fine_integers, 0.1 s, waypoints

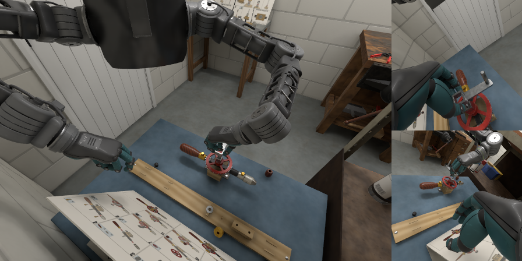R 486 -125 193, 0 0 -100, 18 98 0, 42, tips 15 18 124, 24 76 125, 6 76 125, -10 40 66. L 463 191 139, 0 -1 -100, 68 73 -1, 23, tips 15 -27 124, 23 -65 126, 6 -65 125, -10 -43 56. Base. Camera 785 28 614, -66 16 -73, 23 97 1
48594,-12455,19252,2812,31248,-8,4236,1541,1825,12427,2350,7558,12542,594,7563,12533,-1008,4036,6564,46341,19082,13932,11454,29245,-135,2272,1473,-2745,12438,2350,-6509,12558,591,-6525,12508,-992,-4299,5584,0,0,0

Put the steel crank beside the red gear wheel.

48641,-12447,19246,2810,31251,-14,4279,1527,1836,12427,2346,7549,12540,689,7555,12533,-1012,4095,6529,46713,19436,13493,11466,29255,-56,804,1665,-4617,11868,2207,-5415,12221,558,-5648,12202,-990,-4303,5577,5,-1,0
